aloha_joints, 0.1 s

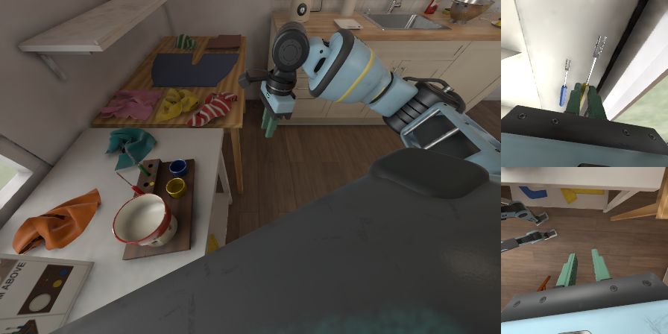R joints 96 50 -61 108 87 -100 -25, 487 -242 203, 2 14 -99, 98 -18 0, 28. L joints -9 112 -51 64 18 52 -114, 253 762 54, 27 -17 -95, 43 90 -3, 14. Torso joints 431. Base. Head -26 54. Camera 166 -31 540, 52 -25 -81, -43 -90 0
[-0.165, 1.949, -0.885, 1.109, 0.316, 0.900, -1.985, 0.12, 1.681, 0.873, -1.061, 1.878, 1.525, -1.753, -0.440, 0.25, 0.431, 0.000, 0.000, 0.000, -0.449, 0.949]

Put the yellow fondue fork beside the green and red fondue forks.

[-0.145, 1.965, -0.909, 1.120, 0.324, 0.906, -1.986, 0.08, 1.681, 0.873, -1.061, 1.878, 1.525, -1.753, -0.440, 0.25, 0.431, 0.000, 0.000, 0.000, -0.448, 0.948]
